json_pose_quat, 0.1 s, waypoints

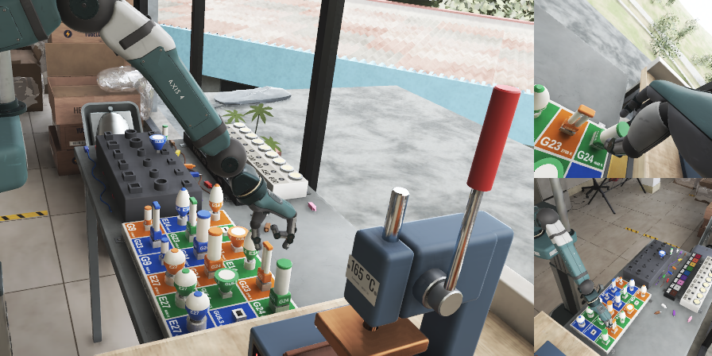R 184 658 181, 0 0 -100, 21 98 0, 27, tips 15 18 124, 15 76 125, 7 44 74. Base. Camera 1030 180 787, -80 42 -42, 42 90 10
{"arm": {"position": [0.184, 0.658, 0.181], "rotation": [0.001, 0.103, 0.995, 0.001], "gripper": 0.027, "thumb": [0.015, 0.018, 0.124], "index": [0.015, 0.076, 0.125], "middle": [0.007, 0.044, 0.074]}, "base": [0.000, 0.000, 0.000]}

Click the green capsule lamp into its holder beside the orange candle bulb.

{"arm": {"position": [0.184, 0.657, 0.181], "thumb": [0.015, 0.017, 0.124], "index": [0.015, 0.075, 0.125]}, "base": [-0.040, 0.000, 0.001]}
